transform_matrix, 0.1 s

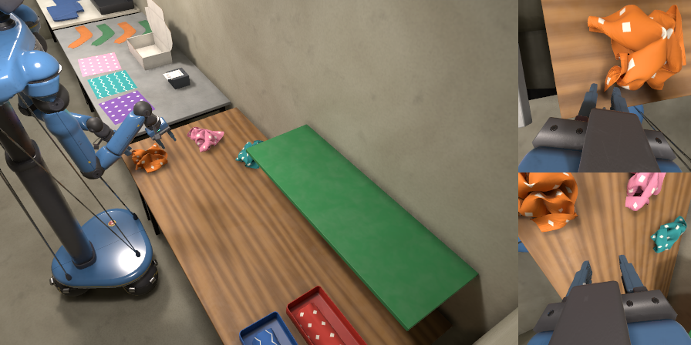R 456 -165 218, 34 1 -94, 94 0 34, 52. L 302 80 37, 48 -15 -86, -31 -95 0, 28. Base. Camera 126 -1480 1348, 38 59 -72, 85 -52 2
right matrix: -0.006 0.939 0.343 0.456 1.000 0.004 0.006 -0.165 0.004 0.343 -0.939 0.218; gripper: 0.052
left matrix: 0.823 -0.306 0.479 0.302 -0.266 -0.952 -0.151 0.080 0.502 -0.004 -0.865 0.037; gripper: 0.028
base: 0.000 0.000 0.000

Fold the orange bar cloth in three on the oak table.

left matrix: 0.823 -0.305 0.479 0.309 -0.265 -0.952 -0.151 0.076 0.502 -0.003 -0.865 0.028
